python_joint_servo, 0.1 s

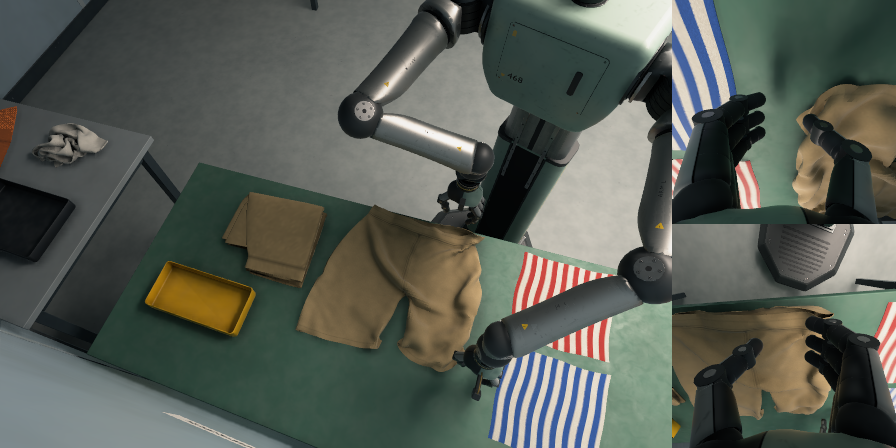R joints 79 10 -119 125 -71 -27 93, 262 -47 143, 0 -1 -100, -35 94 -1, 50, tips 0 -34 145, 23 33 147, 0 33 146, -23 32 146. L joints 74 24 -114 61 -56 1 -124, 586 227 58, 0 0 -100, 26 -96 0, 45, tips 0 32 145, 23 -29 147, 0 -31 147, -23 -30 147. Torso joints 913. Base. Camera 902 172 1280, -30 -37 -88, -64 76 -10
right.servo_j([1.376, 0.172, -2.077, 2.186, -1.235, -0.467, 1.624])
right.gripper.move(0.050)
right.move_thumb(0.000, -0.034, 0.145)
right.move_index(0.023, 0.033, 0.147)
right.move_middle(0.000, 0.033, 0.146)
right.move_ring(-0.023, 0.032, 0.146)
left.servo_j([1.295, 0.422, -1.990, 1.072, -0.986, 0.017, -2.166])
left.gripper.move(0.045)
left.move_thumb(0.000, 0.032, 0.145)
left.move_index(0.023, -0.029, 0.147)
left.move_middle(0.000, -0.031, 0.147)
left.move_ring(-0.023, -0.030, 0.147)
torso.move(0.913)
base.move(0.000, 0.000, 0.000)

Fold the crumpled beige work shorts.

right.move_index(0.023, 0.032, 0.147)
left.servo_j([1.301, 0.420, -1.983, 1.093, -0.998, 0.007, -2.148])
left.move_thumb(0.000, 0.033, 0.144)
left.move_middle(0.000, -0.030, 0.147)
left.move_ring(-0.023, -0.030, 0.146)
